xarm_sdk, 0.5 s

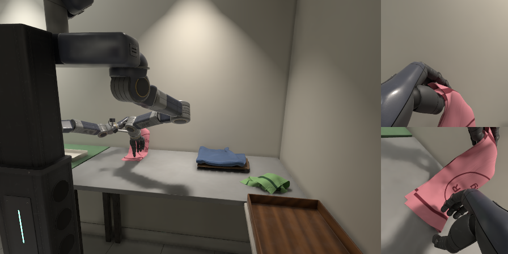R 553 -13 840, 8 2 -100, 97 24 8, 47, tips 15 16 124, 21 78 125, 4 79 125, -13 79 121, -28 80 109. L 729 35 966, 40 -84 -37, -77 -8 -64, 0, tips 19 -48 120, 22 -60 126, 4 -48 122, -13 -49 122, -27 -51 110. Base. Camera -603 -515 1259, 97 14 -21, 15 -99 2
right.set_servo_cartesian([553.0, -12.9, 840.3, 175.5, 0.0, 104.0])
right.set_gripper_position(420)
right.move_thumb(14.6, 15.9, 124.4)
right.move_index(21.5, 78.1, 124.9)
right.move_middle(3.8, 78.5, 125.1)
right.move_ring(-12.7, 78.5, 121.5)
right.move_little(-28.0, 80.2, 109.0)
left.set_servo_cartesian([728.5, 34.6, 966.3, -120.3, -42.3, -132.8])
left.set_gripper_position(0)
left.move_thumb(19.1, -48.4, 120.3)
left.move_index(22.5, -59.8, 126.4)
left.move_middle(4.2, -48.0, 122.4)
left.move_ring(-12.7, -49.0, 121.7)
left.move_little(-27.4, -51.3, 109.6)
base.move(0.0, 0.0, 0.0)

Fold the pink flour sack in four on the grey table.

right.set_servo_cartesian([578.5, -19.1, 814.4, 180.0, -0.1, 108.3])
right.set_gripper_position(423)
right.move_thumb(14.7, 15.6, 124.4)
right.move_index(21.4, 77.4, 124.9)
right.move_middle(3.8, 78.6, 125.0)
right.move_ring(-12.7, 78.7, 121.5)
right.move_little(-27.9, 79.9, 109.0)
left.set_servo_cartesian([728.6, 34.8, 966.3, -120.3, -42.3, -132.9])
left.move_thumb(20.1, -71.4, 106.9)
left.move_index(19.8, -35.5, 116.0)
left.move_middle(5.1, -44.5, 120.2)
left.move_ring(-12.7, -48.9, 121.7)
left.move_little(-27.1, -52.1, 109.6)
